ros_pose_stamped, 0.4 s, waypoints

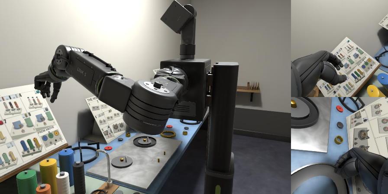R 455 -375 20, -22 -26 -94, 60 72 -34, 0, tips 13 33 104, 18 44 104, 7 45 105, -8 34 51, -18 33 46. L 440 379 400, 34 -9 -94, -91 24 -35, 22, tips 13 -22 104, 20 -56 105, 5 -56 105, -8 -34 55, -18 -33 50. Base. Camera -121 932 555, 35 -91 -21, -93 -36 0
right_pose: {position: {x: 0.4546, y: -0.3751, z: 0.0204}, orientation: {x: -0.337, y: -0.925, z: 0.162, w: 0.060}}
right_gripper: {position: 0.0000}
right_thumb: {thumb_x: 0.0126, thumb_y: 0.0332, thumb_z: 0.1039}
right_index: {index_x: 0.0184, index_y: 0.0439, index_z: 0.1040}
right_middle: {middle_x: 0.0067, middle_y: 0.0453, middle_z: 0.1045}
right_ring: {ring_x: -0.0082, ring_y: 0.0337, ring_z: 0.0508}
right_little: {little_x: -0.0179, little_y: 0.0332, little_z: 0.0457}
left_pose: {position: {x: 0.4400, y: 0.3795, z: 0.3995}, orientation: {x: -0.599, y: 0.781, z: -0.139, w: 0.109}}
left_gripper: {position: 0.0217}
left_thumb: {thumb_x: 0.0126, thumb_y: -0.0221, thumb_z: 0.1044}
left_index: {index_x: 0.0197, index_y: -0.0564, index_z: 0.1054}
left_middle: {middle_x: 0.0052, middle_y: -0.0563, middle_z: 0.1054}
left_ring: {ring_x: -0.0085, ring_y: -0.0336, ring_z: 0.0550}
left_little: {little_x: -0.0181, little_y: -0.0329, little_z: 0.0496}
base: {forward: 0.0000, left: 0.0000, turn_left: 0.000}

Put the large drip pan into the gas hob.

right_pose: {position: {x: 0.4544, y: -0.3744, z: 0.0418}, orientation: {x: -0.333, y: -0.927, z: 0.164, w: 0.058}}
right_thumb: {thumb_x: 0.0157, thumb_y: 0.0567, thumb_z: 0.0924}
right_index: {index_x: 0.0170, index_y: 0.0348, index_z: 0.1000}
right_middle: {middle_x: 0.0043, middle_y: 0.0352, middle_z: 0.0990}
right_ring: {ring_x: -0.0082, ring_y: 0.0342, ring_z: 0.0485}
right_little: {little_x: -0.0178, little_y: 0.0342, little_z: 0.0436}
left_pose: {position: {x: 0.4394, y: 0.3796, z: 0.3997}, orientation: {x: -0.601, y: 0.779, z: -0.141, w: 0.109}}
left_gripper: {position: 0.0221}
left_thumb: {thumb_x: 0.0121, thumb_y: -0.0214, thumb_z: 0.1044}
left_middle: {middle_x: 0.0055, middle_y: -0.0566, middle_z: 0.1047}
left_ring: {ring_x: -0.0085, ring_y: -0.0336, ring_z: 0.0547}
left_little: {little_x: -0.0179, little_y: -0.0329, little_z: 0.0497}
base: {forward: 0.0003, left: 0.0005, turn_left: 0.000}
